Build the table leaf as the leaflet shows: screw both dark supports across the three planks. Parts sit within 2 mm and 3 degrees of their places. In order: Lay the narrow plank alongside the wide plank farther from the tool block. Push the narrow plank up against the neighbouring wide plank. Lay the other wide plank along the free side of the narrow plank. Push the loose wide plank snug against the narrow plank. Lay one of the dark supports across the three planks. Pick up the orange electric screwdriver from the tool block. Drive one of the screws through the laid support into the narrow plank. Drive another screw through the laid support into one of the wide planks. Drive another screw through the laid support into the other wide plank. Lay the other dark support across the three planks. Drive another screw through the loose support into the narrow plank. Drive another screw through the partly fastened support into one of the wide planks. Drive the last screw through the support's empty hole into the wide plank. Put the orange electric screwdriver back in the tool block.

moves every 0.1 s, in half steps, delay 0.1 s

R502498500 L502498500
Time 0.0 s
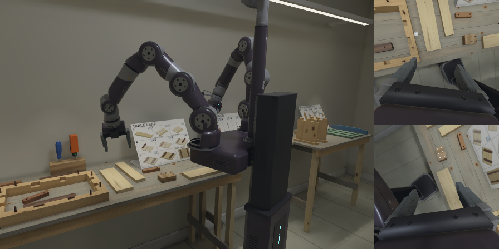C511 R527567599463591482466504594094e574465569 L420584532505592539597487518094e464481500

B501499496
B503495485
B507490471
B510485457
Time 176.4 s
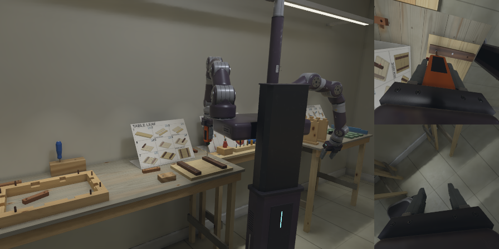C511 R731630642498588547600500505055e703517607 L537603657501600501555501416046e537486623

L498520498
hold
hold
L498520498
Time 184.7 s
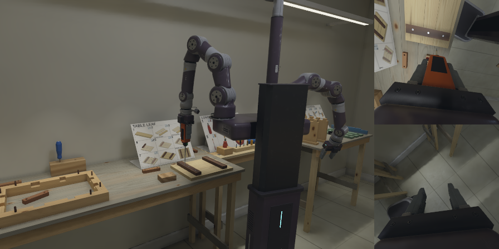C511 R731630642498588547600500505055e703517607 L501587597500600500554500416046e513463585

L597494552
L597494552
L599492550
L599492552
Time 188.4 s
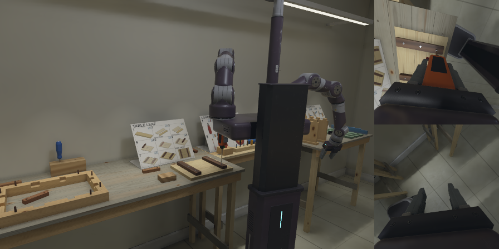C511 R731630642498588547600500505055e703517607 L556600626501600501553500415046e552474613

hold
L498498496
hold
hold
hold
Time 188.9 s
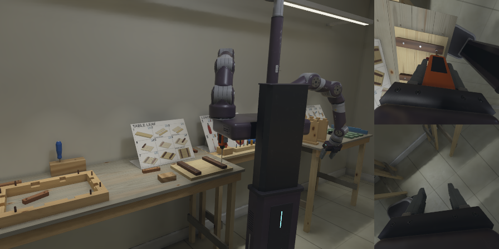C511 R731630642498588547600500505055e703517607 L556600626501600501553500416046e552474612

L498500498
L498506498
L496510498
L496512498
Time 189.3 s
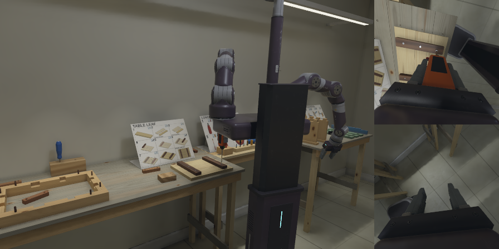C511 R731630642498588547600500505055e703517607 L556601626501600501553500415046e553475613

L498514498
hold
L498516498
hold
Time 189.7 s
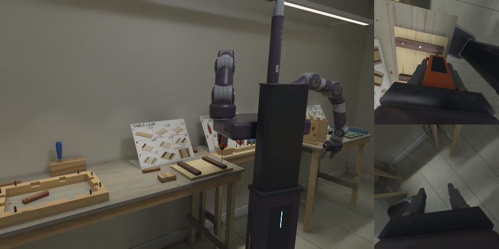C511 R731631642498588547600500505055e703517607 L556602626501600502554501416046e552476613

hold
hold
hold
L496516496
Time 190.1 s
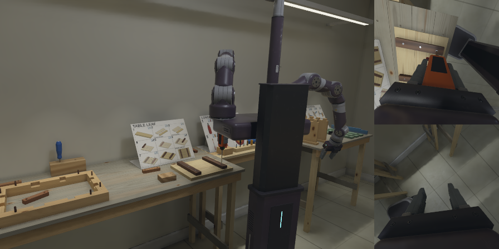C511 R731631642498588547600500505055e703517607 L556602626501600502554501416046e552476612

hold
L496516496
hold
hold
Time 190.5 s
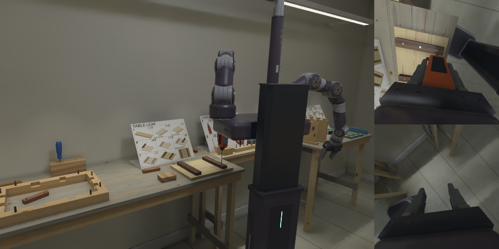C511 R731630642498588547600500505055e703517607 L556602626501600502554501416046e552477612

L496516496
hold
L498516496
hold
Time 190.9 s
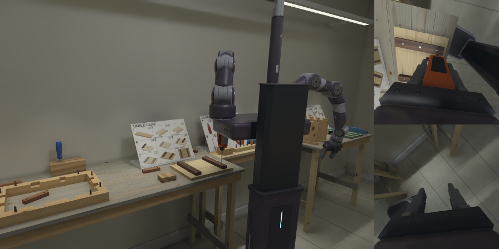C511 R731630642498588547600500505055e703517607 L556603626501600502554501416046e552477612

L496516498
L496516498
hold
L496516496
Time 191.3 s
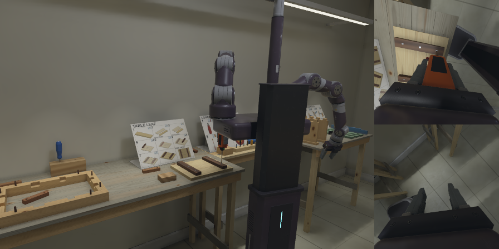C511 R731630642498588547600500505055e703517607 L556603626501600501554500416046e552477613

hold
L496516496
hold
L498516496
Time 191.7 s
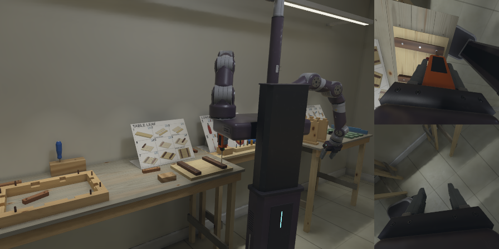C511 R731630642498588547600500505055e703517607 L556603626501600502554501416046e552478612

L498516496
L496518496
L496516498
hold
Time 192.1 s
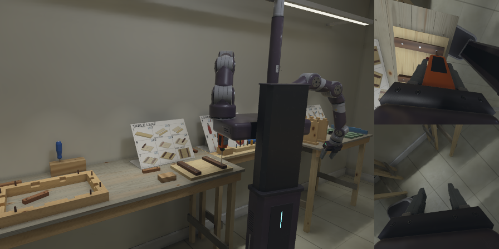C511 R731630642498588547600500505055e703517607 L556604626501600502554501416046e552478613

hold
L496516496
L496516496
hold
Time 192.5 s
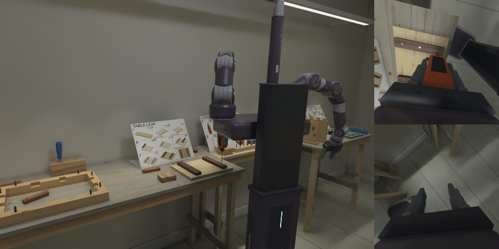C511 R731630642498588547600500505055e703517607 L556604626501600501554500416046e552478613

L496518496
hold
hold
hold
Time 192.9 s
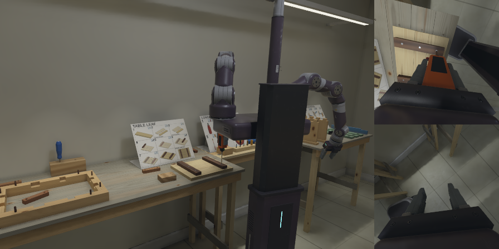C511 R731630642498588547600500505055e703517607 L556604626501600502555501416046e552479612

hold
L498518496
hold
hold
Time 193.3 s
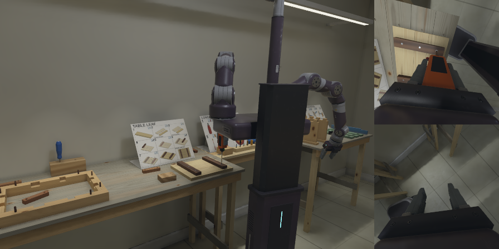C511 R731630642498588547600500505055e703517607 L556604626501600502555501416046e552479613

L496516498
hold
hold
hold
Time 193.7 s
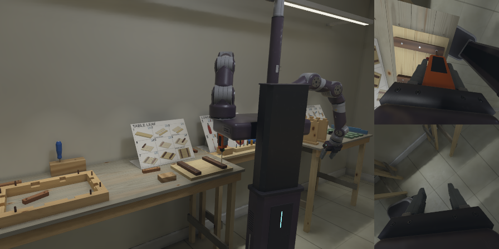C511 R731630642498588547600500505055e703517607 L556604626501600501555500417046e552479613

L498506496
L498494496
L494480498
L490468498
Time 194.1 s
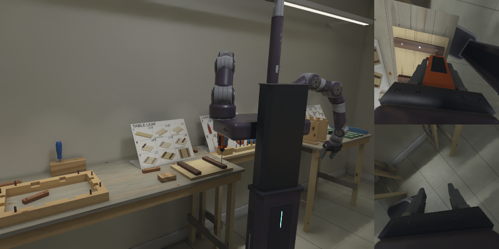C511 R731630642498588547600500505055e703517607 L556604626501600502554501416046e552478613

L476464496
L456462493
L432466493
L412474494502500502500
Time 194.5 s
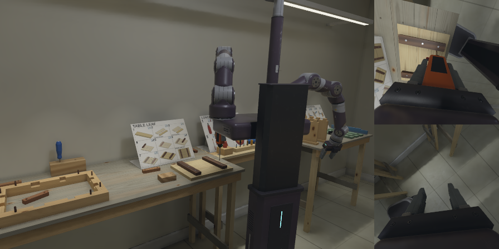C511 R731630642498588547600500505055e703517607 L551596625501600501553500415046e548471610

L396482492
L388486492
L386488492
L386488492502500504500
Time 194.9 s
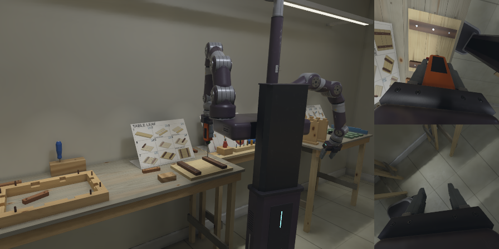C511 R731630642498588547600500505055e703517607 L530592624501600502553501415046e532467606

L384488490
L384488492
L384488492500500504500
L384486492
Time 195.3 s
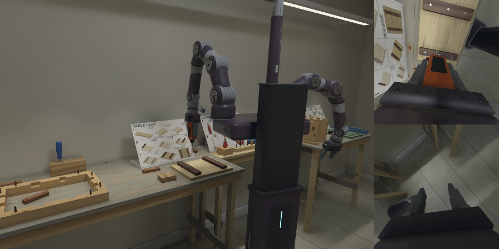C511 R731630642498588547600500505055e703517607 L506590622501600503553502415046e517467600

L386488492502500504500
L390488494
L402488494
L418490494
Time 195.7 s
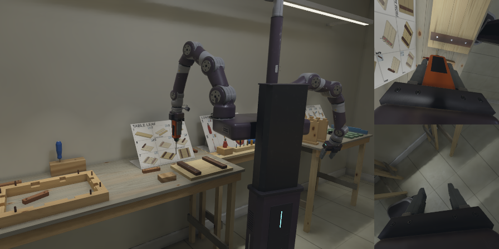C511 R731630642498588547600500505055e703517607 L482587621499600504553504415046e505469595

L442492497
L464494497
L482496498
L494496498502500502500
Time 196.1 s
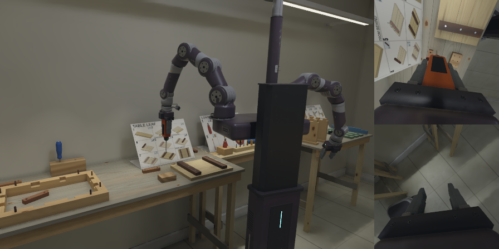C511 R731630642498588547600500505055e703517607 L469586620499600504553504415046e499471593

hold
hold
hold
hold
B499504500
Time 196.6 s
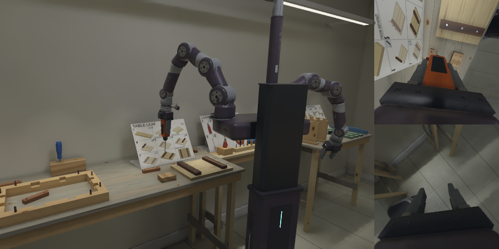C511 R731630642498588547600500505055e703517607 L468586620498600504553505415046e499471593

B496516498
B492531497
B489542496
B488545496
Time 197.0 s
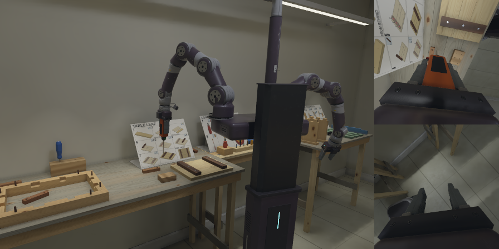C511 R727632639498589546600500504055e697517602 L464585618497600504553505415046e493471589

B489542496
B493530497
B497514498
B502507500
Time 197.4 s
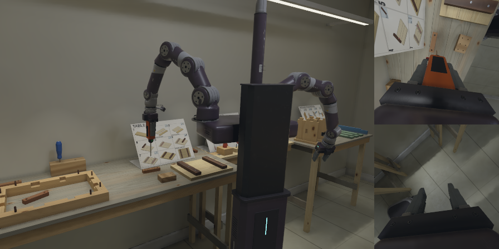C511 R710629626499588547600499503055e683517592 L447586608499600505552505415046e479471581

B506511500
B510521500
B514532500
B517541500
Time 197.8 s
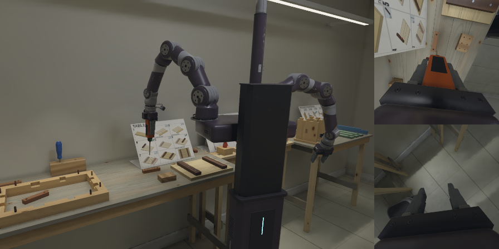C511 R707632627498588547600501503055e677517592 L445585610497600504551505414046e473471582

B520548500
B523552501
B525557500
B527560500
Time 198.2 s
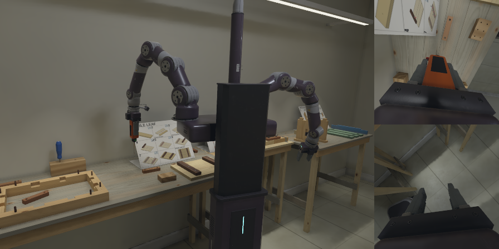C511 R683630629499588547600500503055e655517595 L420586611498600505552505415046e451471584

B527562500
B527561500
B526561500
B525557500
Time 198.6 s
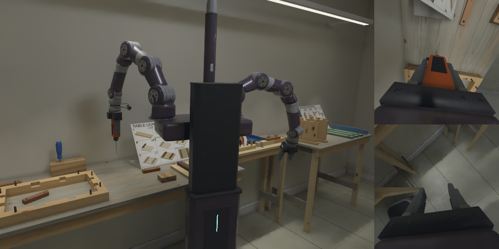C511 R655630633499588547600500503055e627517598 L392586615498600504552505415046e422471587

B523553500
B520546501
B517539501
B514531500
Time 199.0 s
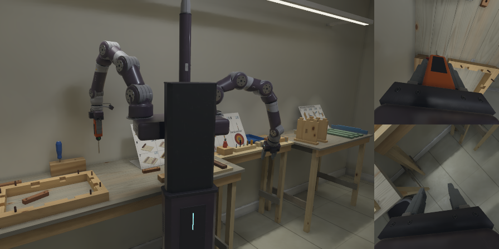C511 R629630636499588547600499503055e602517601 L366586618498600504552505415046e397471590

B510523500
B505513500
hold
hold
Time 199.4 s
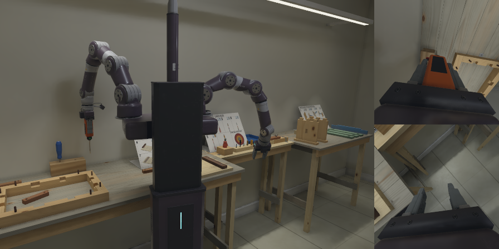C511 R618630637499588547600499503055e590517602 L355586619498600504552505415046e386471591

hold
hold
hold
hold
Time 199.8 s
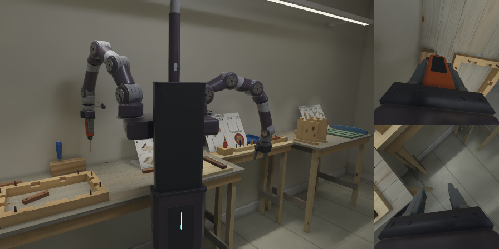C511 R619631637499588547600500503055e591517602 L356586618498600504552505415046e386471591

hold
hold
hold
L488496496
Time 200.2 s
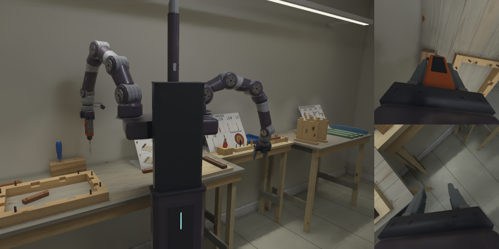C511 R618630637499588547600500503055e590517602 L356586618498600504552505415046e386471591

L470496491
L444496485
L424496480500498500500
L418500480
